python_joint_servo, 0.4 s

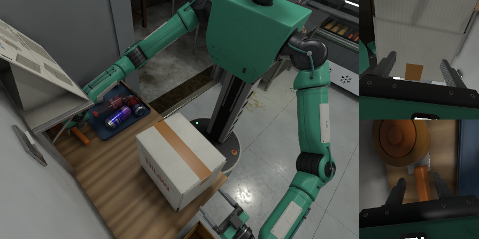R joints 51 24 -42 52 25 -78 -76, 785 -389 852, 24 -29 -92, -97 -7 -23, 56. L joints 35 41 -37 57 142 -95 -103, 603 305 962, -11 -99 0, 99 -11 0, 90. Torso joints 736. Base. Camera 856 300 1667, -48 -37 -79, -69 72 9
right.servo_j([0.889, 0.419, -0.733, 0.910, 0.430, -1.366, -1.323])
right.gripper.move(0.056)
left.servo_j([0.619, 0.719, -0.642, 1.002, 2.473, -1.654, -1.790])
left.gripper.move(0.090)
torso.move(0.736)
base.move(0.000, 0.000, 0.000)

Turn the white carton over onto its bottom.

right.servo_j([0.662, 0.613, -0.671, 1.434, 0.265, -1.210, -1.027])
left.servo_j([0.620, 0.718, -0.642, 1.000, 2.472, -1.654, -1.790])
